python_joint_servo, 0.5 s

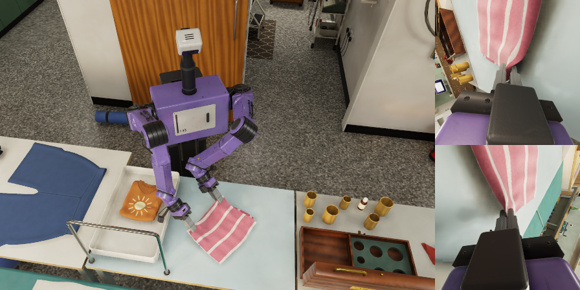R joints 122 -8 4 122 -40 53 -102, 484 -126 849, 59 39 -71, 59 39 71, 5. L joints 106 -15 45 112 -80 -99 105, 377 38 850, 59 39 -71, -59 -39 -71, 11. Torso joints 787. Base. Camera 1223 -272 2215, -64 22 -73, 32 95 1
right.servo_j([2.137, -0.138, 0.062, 2.123, -0.696, 0.921, -1.783])
right.gripper.move(0.005)
left.servo_j([1.848, -0.260, 0.788, 1.959, -1.399, -1.720, 1.828])
left.gripper.move(0.011)
torso.move(0.787)
base.move(0.000, 0.000, 0.000)

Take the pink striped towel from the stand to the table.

right.servo_j([2.057, -0.135, 0.029, 2.133, -0.723, 1.042, -1.857])
left.servo_j([1.709, -0.270, 0.801, 1.907, -1.405, -1.861, 1.908])
left.gripper.move(0.008)
